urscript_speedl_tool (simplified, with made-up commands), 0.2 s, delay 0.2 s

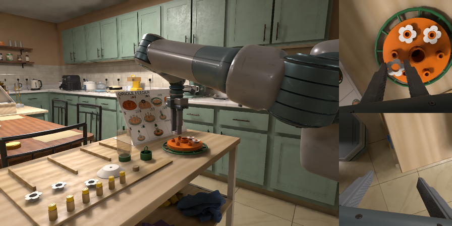R 425 147 1097, -21 97 -11, -46 0 89, 97. L 34 257 983, 0 100 0, 53 0 -85, 36. Base. Camera 1154, 0 17 99, 100 0 0

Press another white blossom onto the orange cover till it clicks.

right: speedl(in_tool([0.000, 0.000, 0.000, 0.00, 0.00, 0.00]), a=5)
right: rq_move(62)
left: speedl(in_tool([0.000, 0.000, 0.000, 0.00, 0.00, 0.00]), a=5)
left: rq_move(203)
set_base([0.000, 0.000, 0.00])
